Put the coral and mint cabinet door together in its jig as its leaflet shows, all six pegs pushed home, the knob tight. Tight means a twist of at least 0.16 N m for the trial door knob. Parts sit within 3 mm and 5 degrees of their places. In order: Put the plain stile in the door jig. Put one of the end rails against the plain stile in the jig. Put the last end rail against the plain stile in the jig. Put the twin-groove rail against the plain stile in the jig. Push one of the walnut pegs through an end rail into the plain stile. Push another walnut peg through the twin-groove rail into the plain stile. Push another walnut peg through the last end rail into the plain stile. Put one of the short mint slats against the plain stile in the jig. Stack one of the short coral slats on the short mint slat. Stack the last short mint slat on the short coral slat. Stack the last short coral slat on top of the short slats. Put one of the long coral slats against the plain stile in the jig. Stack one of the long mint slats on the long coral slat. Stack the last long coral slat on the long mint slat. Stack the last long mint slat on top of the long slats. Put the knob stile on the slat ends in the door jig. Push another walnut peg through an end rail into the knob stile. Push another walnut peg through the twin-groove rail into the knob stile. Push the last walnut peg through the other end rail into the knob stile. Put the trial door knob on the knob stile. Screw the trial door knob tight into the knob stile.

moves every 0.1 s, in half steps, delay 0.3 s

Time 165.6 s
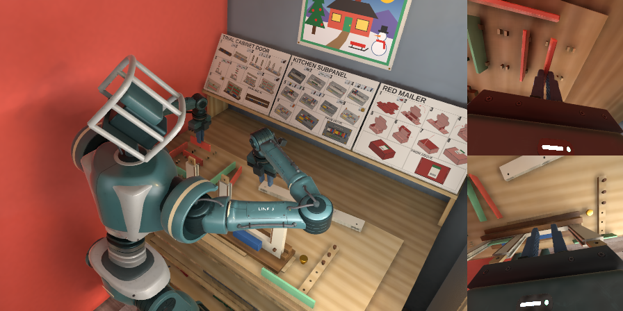C537 R536719502515597519578500438024e559678424 L467763622499600499567501574007e408702579

L509478463500536500500
L510478461500536500500e484488504
L510480461498538499500e488484505
L508480461498538499500e489490503
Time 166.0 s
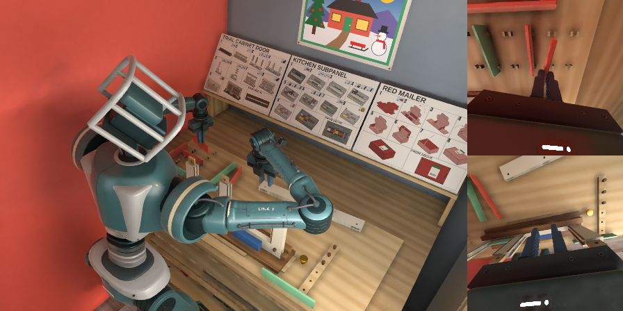C537 R536719502515597519578500438024e559678424 L469759614499600500584500554007e403700579

L507478462500536500500
L509478463500536500500
L510478461500538500500
L510478461500538500500
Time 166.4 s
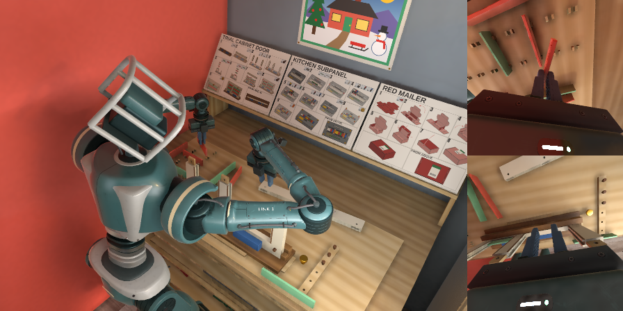C537 R536719502515597519578500438024e559678424 L471754606500600500596500529007e401698580

L509480463500536500500
L507478462498536501500
L510478461498538501500
L510478461500538500500
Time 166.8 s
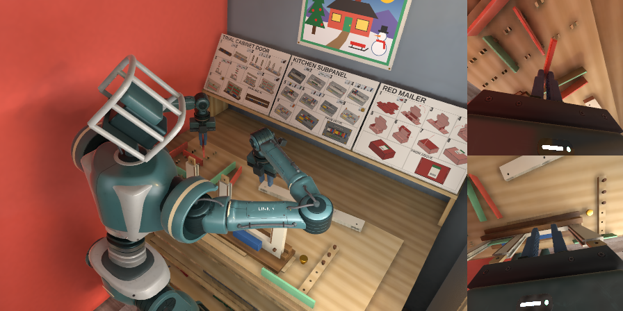C537 R536719502515597519578500438024e559678424 L472750599500600501600500504007e400697580

L510478461500536500500
L509478463500536500500e506482502
L509478463500538500500e504484501
L509478463500538500500
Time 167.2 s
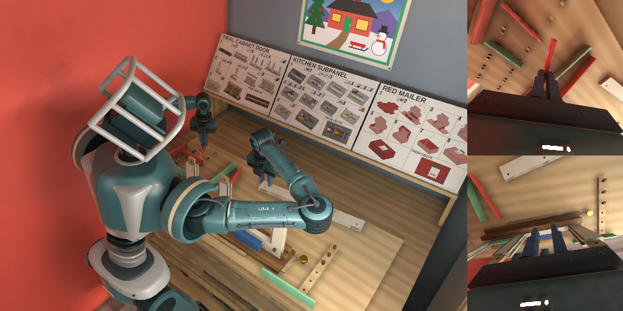C537 R536719502515597519578500438024e559678424 L474745590500600500596500474007e400695581

L508478461498536499500
L508478461500536500500
L510478461500538500500
L509478463500538500500
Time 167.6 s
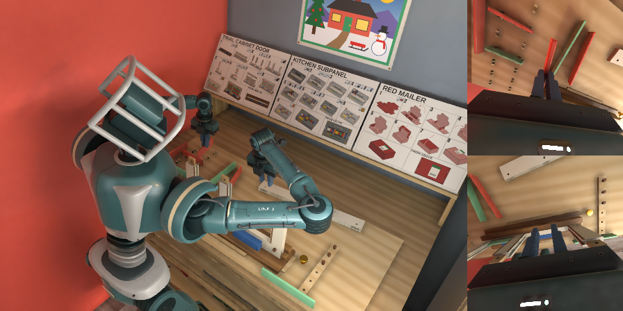C537 R536719502515597519578500438024e559678424 L476740582500600500585500448007e402693581

L509478463500536500500
L509478463500536500500
L510480461500536500500
L510480461500536500500
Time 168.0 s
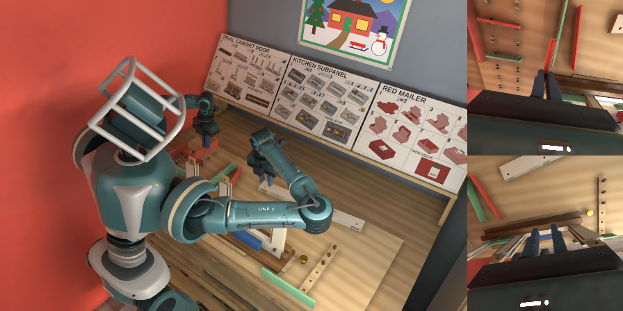C537 R536719502515597519578500438024e559678424 L478735574500600500568500426007e404691581

L508478461500538500500
L507476462500538500500e515484498
L509478463499536502500e518482497
L509478463499536502500
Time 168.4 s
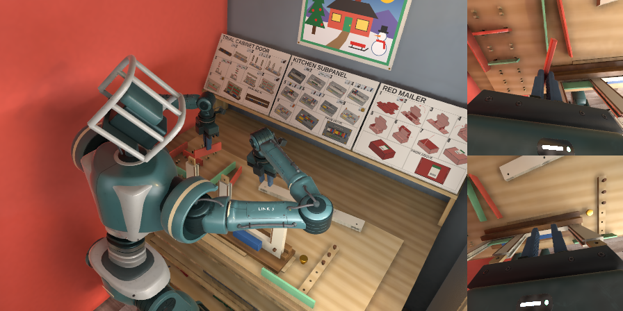C537 R536719502515597519578500438024e559678424 L480731566500600500548500412007e407689580

L510478461500538500500
L509480463500536500500
L509478463498536499500
L508478461498538499500e516474494
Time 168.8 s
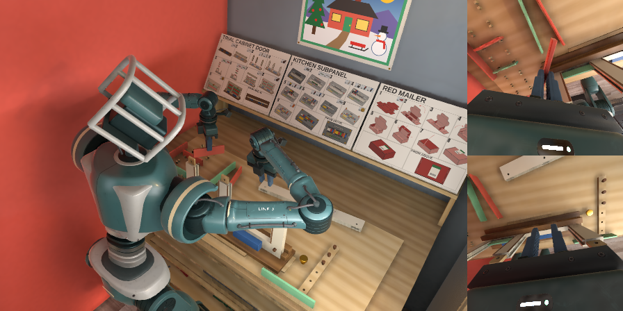C537 R536719502515597519578500438024e559678424 L482726557500600501519501402007e412686579

L508478461500538500500e519466493
L510478461500536500500e521470492
L509478463500536500500
L509480463500536500500
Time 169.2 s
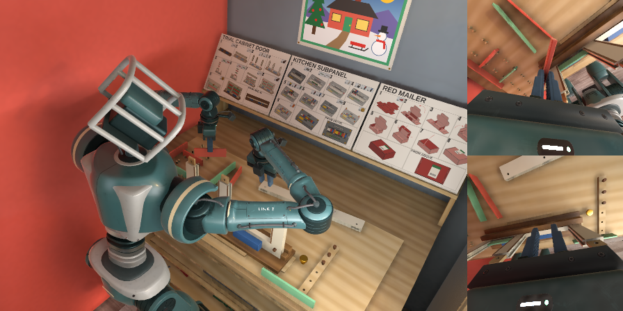C537 R536719502515597519578500438024e559678424 L483722550500600500494500400007e416682578

L509478463500536500500
L510478461500538500500e522474488
L508478461500538500500e519464487
L507478462500536500500e519470487
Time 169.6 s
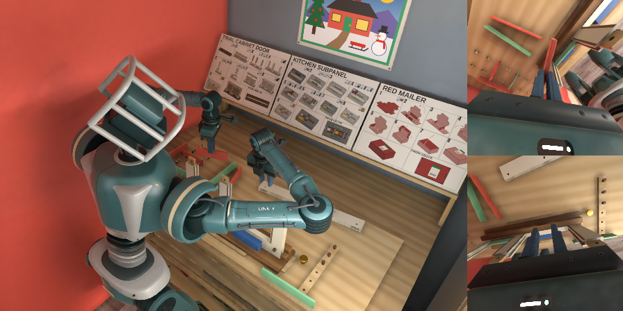C537 R536719502515597519578500438024e559678424 L485717542500600500468500405007e421678576

L508480465500534500500
L507482471500530500500
L503490482
L502496494498504499500
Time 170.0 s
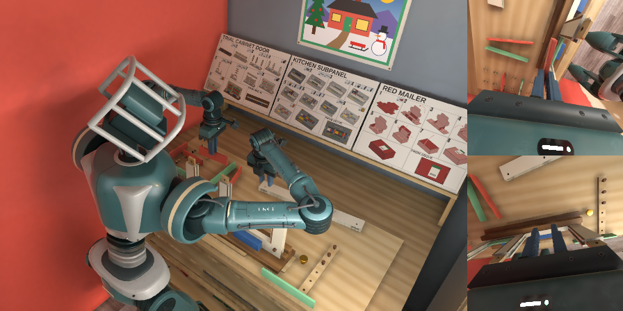C537 R536719502515597519578500438024e559678424 L487713534500600500443500418007e425673573

hold
L499500502500500500500
L497502497
L485504479
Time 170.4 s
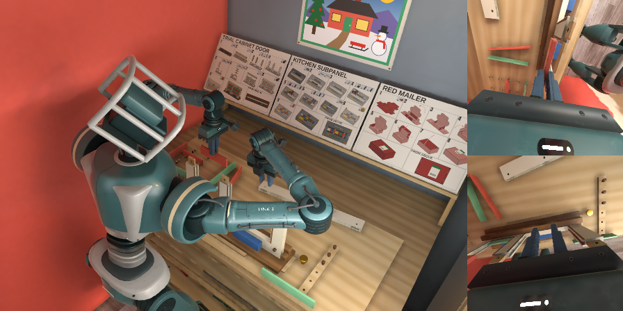C537 R536719502515597519578500438024e559678424 L487711532500600500437500422007e427672572

L474508463
L474520467
L483532480
L492536491
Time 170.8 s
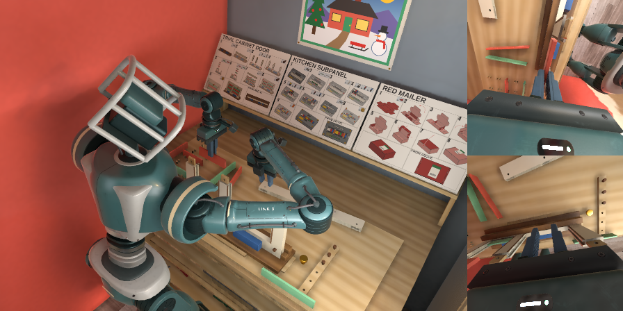C537 R536719502515597519578500438024e559678424 L484712528500600500437500422007e427672572

L499534498
L500528500
L499522502
L499518502
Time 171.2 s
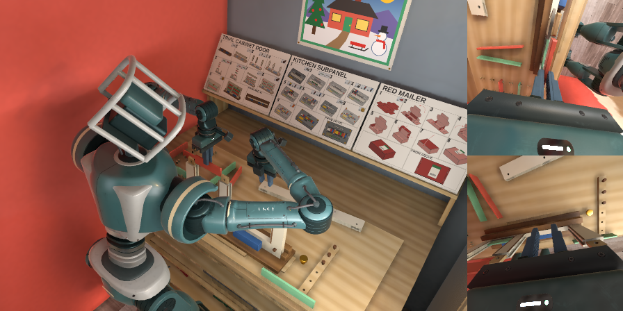C537 R536719502515597519578500438024e559678424 L482719525500600500437500422007e426676573

L500518500
hold
hold
L500500500
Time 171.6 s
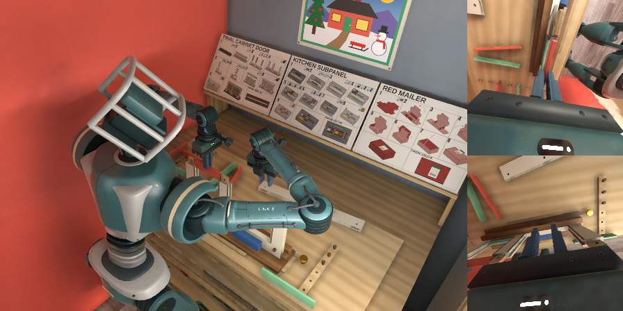C537 R536719502515597519578500438024e559678424 L482724525500600500437500422007e426678573

hold
L500504500
L500528500
L500554500502500499500
L499568502505500497500e499524502
L500568500506500495500
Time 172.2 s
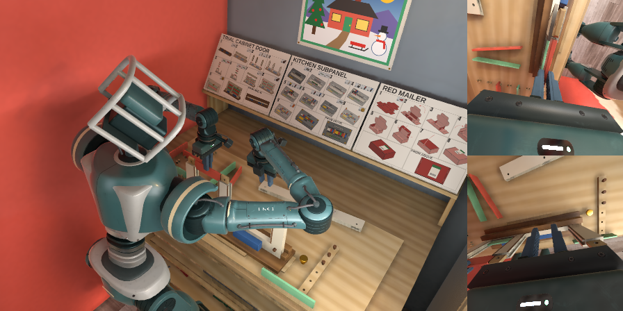C537 R536719502515597519578500438024e559678424 L482725525500600500437500422007e426680574

L500564500
L500562500
L501550502501500498500
L502540501
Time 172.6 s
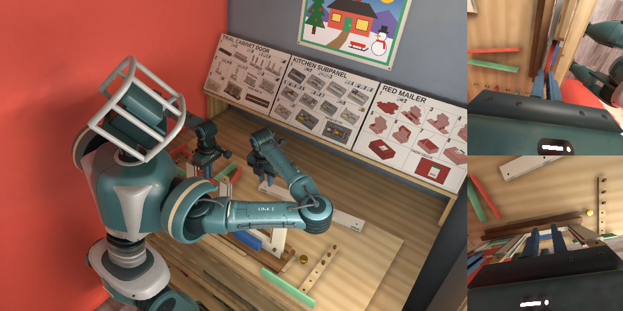C537 R536719502515597519578500438024e559678424 L482739525502600503437504422007e426686574

L500528500
L500522500
hold
hold
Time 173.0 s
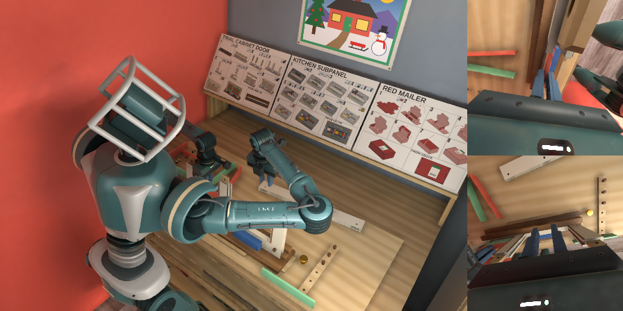C537 R536719502515597519578500438024e559678424 L482749525502600503438504422007e426691574

hold
L501502502502500501511
hold
hold
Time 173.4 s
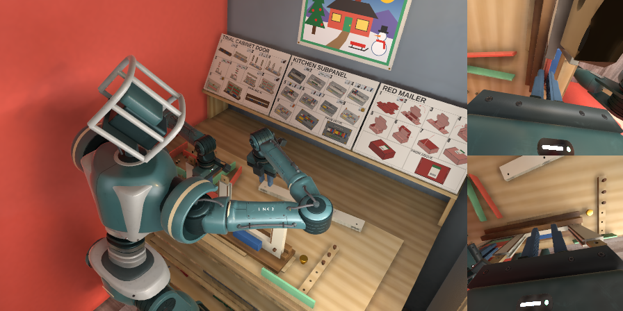C537 R536719502515597519578500438024e559678424 L482751525503600503438504422007e426692574

hold
L501480498
L501448498
L498428499498500501500
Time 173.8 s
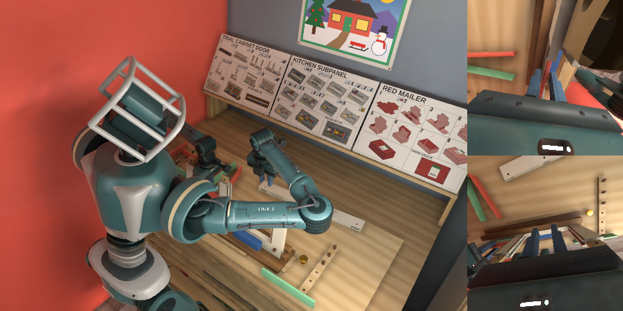C537 R536719502515597519578500438024e559678424 L482751525502600504438505422018e426692574

L498428499493500504500
L500450500492500506500
L502476501
hold
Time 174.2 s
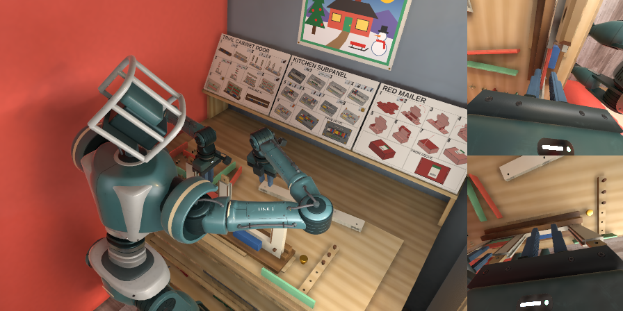C537 R536719502515597519578500438024e559678424 L482739525501600502437502422018e426686574

L500500500
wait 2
B498500500
B490500500
B476500500
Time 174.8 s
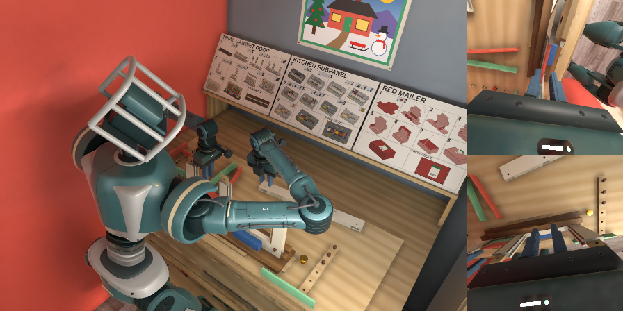C537 R536719502515597519578500438024e559678424 L482736525500600500438500422018e426685574

B461500500
B451499500
B449499500
B456500500
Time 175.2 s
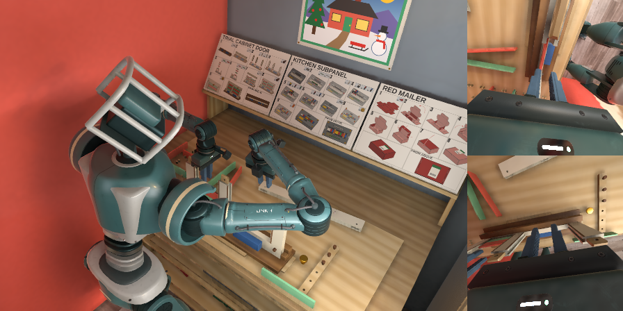C537 R533720498515597519578500438024e553678417 L478736520499600500438499422018e420685567

B468500500
B486500500
hold
hold
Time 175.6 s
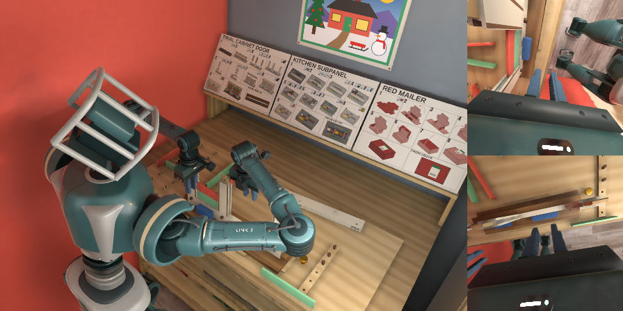C537 R519719481516597519578500438024e541678403 L465735504500600500438500422018e408685552

hold
hold
hold
hold
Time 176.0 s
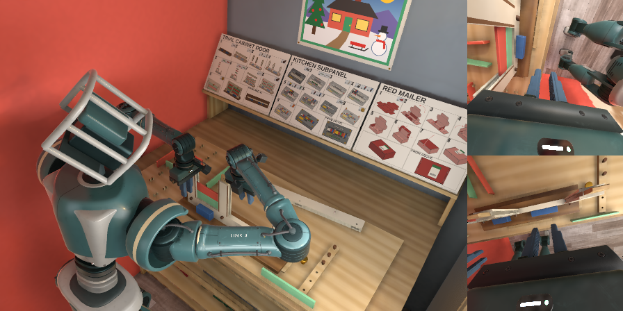C537 R519720481515597519578500438024e541678402 L465736503500600500438500422018e408685552

L494474527500500500508
L486446554
L478436573
L475440582
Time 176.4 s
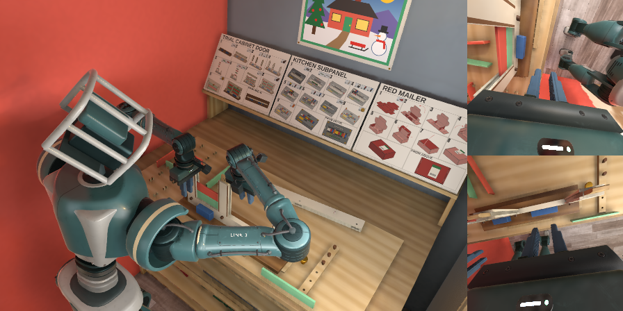C537 R519719480515597519578500438024e541678402 L464735503499600500437500422018e407684553

L474448592
L475458597
L474472599
L473484603
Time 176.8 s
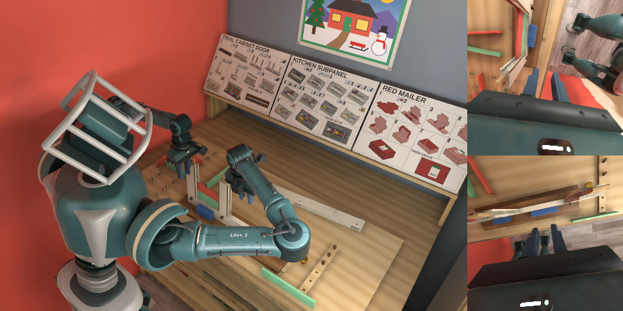C537 R519719480515597519578500438024e541678402 L459721522500600500438500422026e394679557

L471500604e446504507
L471514604e453506505
L472528598e461514503
L474542594e466518502
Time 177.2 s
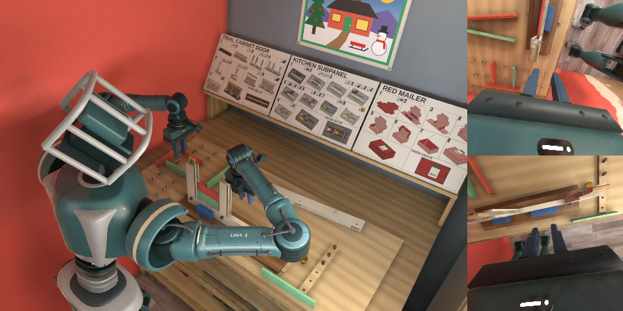C537 R519719480515597519578500438024e541678402 L453717544499600499438499422026e382679559

L475556589502500499500
L479564583
L479576577
L481582570
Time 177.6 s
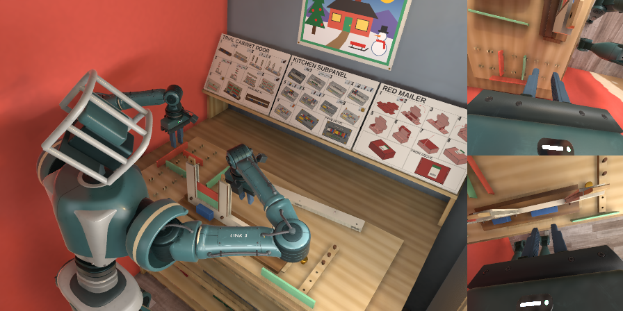C537 R519719480515597519578500438024e541678402 L448725564500600500437499422026e375683559

L483588562
L485592556
L487594550
L489596545e509534497
